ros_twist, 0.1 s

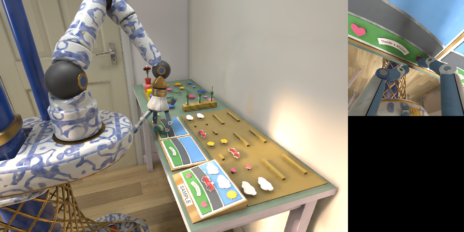R 330 114 23, -18 -13 -97, 0 -99 14, 82, tips 0 -1 143, 29 19 145, -97 56 127. Base. Camera 191 -660 470, 25 86 -44, 96 -29 -3

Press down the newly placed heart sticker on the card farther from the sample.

twist: {linear: {x: 0.000, y: 0.000, z: 0.000}, angular: {x: 0.00, y: 0.00, z: 0.00}}
gripper: {position: 0.086}
thumb: {thumb_x: 0.000, thumb_y: 0.000, thumb_z: 0.000}
index: {index_x: 0.011, index_y: -0.010, index_z: 0.009}
middle: {middle_x: 0.000, middle_y: 0.000, middle_z: 0.000}
cmd_vel: {linear: {x: 0.000, y: 0.000}, angular: {z: 0.00}}
